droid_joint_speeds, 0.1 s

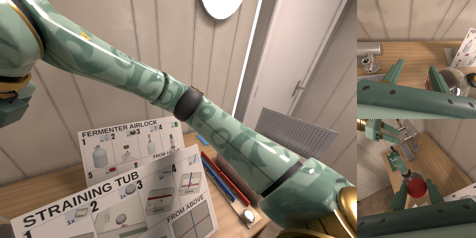R joints 114 8 -61 94 -127 94 0, 500 121 415, 35 63 -69, 87 -50 -1, 43. L joints 121 78 -87 93 -93 74 -37, 593 418 340, 65 -39 -65, -51 -86 0, 60. Torso joints 223. Base. Head -38 28. Camera 190 -56 525, 70 -54 -47, -62 -79 0

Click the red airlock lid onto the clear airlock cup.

[0.09, -0.46, -0.01, -0.53, 0.19, -0.15, -0.36, 0.71, 0.00, 0.00, 0.00, 0.00, 0.00, 0.00, 0.00, 0.46, 0.000, 0.000, 0.000, 0.00, 0.00, 0.00]
